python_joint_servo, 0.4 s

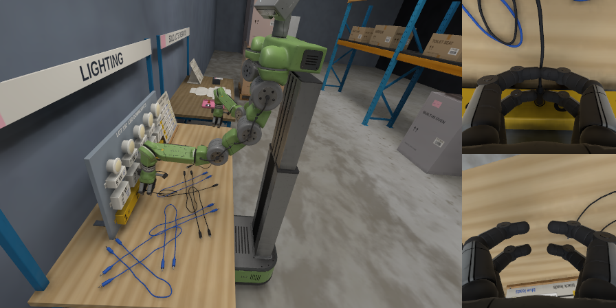R joints 57 -30 63 70 134 129 -3, 272 -485 919, 0 0 -100, 18 98 0, 22, tips 18 -19 131, 18 19 131, -18 19 131, -18 -20 131. L joints -1 14 19 59 31 -101 -58, 586 190 843, 14 0 -99, 0 100 0, 0, tips 18 7 131, 18 -5 131, -18 -10 131, -18 13 131. Torso joints 820. Base. Camera 239 1014 1636, -5 -84 -54, -100 0 10
right.servo_j([0.991, -0.521, 1.096, 1.219, 2.338, 2.250, -0.048])
right.gripper.move(0.022)
right.move_thumb(0.018, -0.019, 0.131)
right.move_index(0.018, 0.019, 0.131)
right.move_middle(-0.018, 0.019, 0.131)
right.move_ring(-0.018, -0.020, 0.131)
left.servo_j([-0.015, 0.246, 0.330, 1.021, 0.543, -1.757, -1.010])
left.gripper.move(0.000)
left.move_thumb(0.018, 0.007, 0.131)
left.move_index(0.018, -0.005, 0.131)
left.move_middle(-0.018, -0.010, 0.131)
left.move_ring(-0.018, 0.013, 0.131)
torso.move(0.820)
base.move(0.000, 0.000, 0.000)

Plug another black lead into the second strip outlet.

right.servo_j([0.990, -0.519, 1.095, 1.217, 2.338, 2.250, -0.046])
right.move_thumb(0.018, -0.020, 0.131)
right.move_middle(-0.018, 0.020, 0.131)
right.move_ring(-0.018, -0.019, 0.131)
left.servo_j([-0.016, 0.251, 0.326, 1.017, 0.539, -1.748, -1.014])
left.gripper.move(0.019)
left.move_thumb(0.019, 0.020, 0.131)
left.move_index(0.018, -0.019, 0.130)
left.move_middle(-0.018, -0.020, 0.131)
left.move_ring(-0.018, 0.019, 0.131)
